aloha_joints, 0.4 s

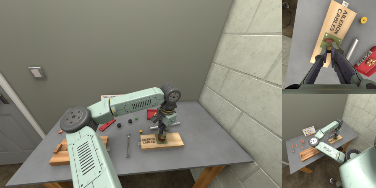R joints -43 97 75 119 76 99 164, 615 -121 87, 0 0 -100, 88 47 0, 10. Torso joints 598. Base. Camera 246 0 547, 86 0 -51, 0 -100 0
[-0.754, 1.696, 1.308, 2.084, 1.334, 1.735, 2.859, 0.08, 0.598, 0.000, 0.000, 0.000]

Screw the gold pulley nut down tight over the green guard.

[-0.754, 1.695, 1.308, 2.084, 1.334, 1.735, 2.860, 0.17, 0.598, 0.000, 0.000, 0.000]
